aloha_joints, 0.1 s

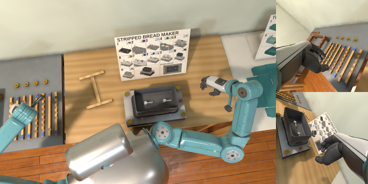R joints 106 137 -47 107 124 -103 -26, 147 -539 303, 0 0 -100, 98 17 0, 26, tips 15 26 124, 24 68 125, 7 67 125. L joints 142 44 -106 114 86 -101 105, 502 242 260, 0 0 -100, -74 -68 0, 26, tips 15 -26 124, 25 -67 125, 6 -67 125. Torso joints 215. Base. Camera 54 -100 1195, 27 -16 -95, -52 -85 0
[2.485, 0.761, -1.852, 1.995, 1.494, -1.769, 1.839, 0.27, 0.015, -0.026, 0.124, 0.025, -0.067, 0.125, 0.006, -0.067, 0.125, 1.852, 2.399, -0.814, 1.865, 2.168, -1.791, -0.449, 0.27, 0.015, 0.026, 0.124, 0.024, 0.068, 0.125, 0.007, 0.067, 0.125, 0.215, 0.000, 0.000, 0.000]

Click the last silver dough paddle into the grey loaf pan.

[2.485, 0.761, -1.852, 1.995, 1.494, -1.769, 1.840, 0.27, 0.015, -0.026, 0.124, 0.024, -0.067, 0.125, 0.006, -0.067, 0.125, 1.853, 2.407, -0.815, 1.864, 2.164, -1.788, -0.442, 0.28, 0.016, 0.026, 0.124, 0.025, 0.068, 0.125, 0.006, 0.068, 0.125, 0.215, 0.000, 0.000, 0.000]
